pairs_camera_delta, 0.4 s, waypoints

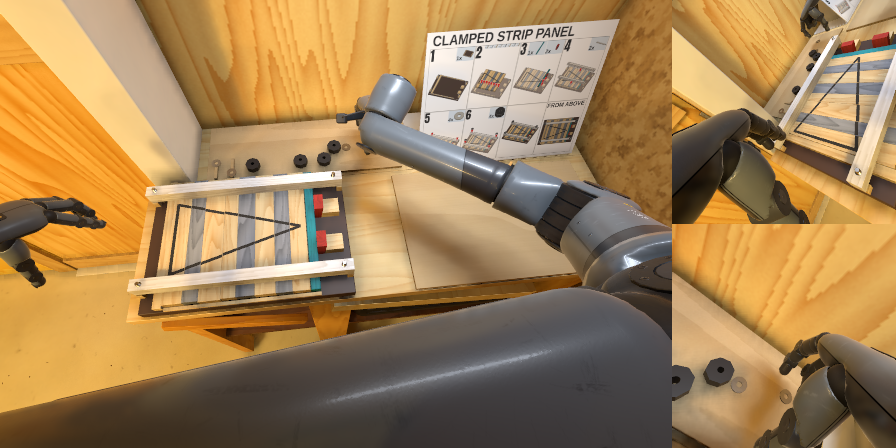R 72 -223 790, 0 47 89, -9 -88 46, 49, tips 17 -1 124, 27 86 121, 6 43 75, -13 40 66. L -443 40 526, 0 44 90, -44 80 -40, 96, tips 17 13 122, 29 -106 123, 6 -107 125, -18 -107 121. Base. Head -12 63. Camera 679, 0 -45 -89

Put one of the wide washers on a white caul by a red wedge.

R: position x=+36 y=-29 z=+63 rotation rx=+1.0 ry=+0.0 rz=+1.1 grip=-24 thumb thumb_x=+0 thumb_y=+20 thumb_z=-16 index index_x=-1 index_y=-11 index_z=-12 middle middle_x=+0 middle_y=+0 middle_z=+0 ring ring_x=+0 ring_y=+0 ring_z=+0 | L: position x=+0 y=-1 z=+1 rotation rx=-0.1 ry=+0.0 rz=+0.0 | base forward=+0 left=+0 turn_left=+0.0 | head pan=-0.1 tilt=-0.2
